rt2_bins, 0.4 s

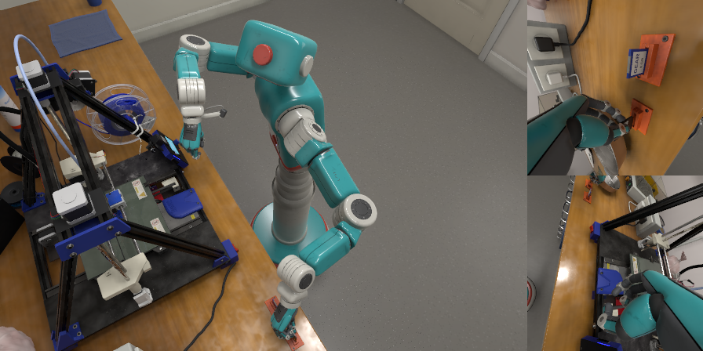R 311 78 180, -15 -17 -97, 52 82 -23, 6, tips 11 20 72, 11 42 73, 4 28 49, -7 27 43, -14 25 39. L 228 533 39, -31 52 -80, -95 -14 28, 0, tips 10 -27 83, 15 -36 80, 1 -33 79, -7 -26 44, -13 -23 40. Camera 339 696 921, -17 -55 -82, -95 31 -1

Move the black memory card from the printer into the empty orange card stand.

0 128 128 128 128 128 128 233 128 128 128 128 128 128 128 128 128 128 128 128 128 128 128 128 128 123 128 128 128 255 128 128 128 128 128 128 128 128 128 128 128 128 128 128 128
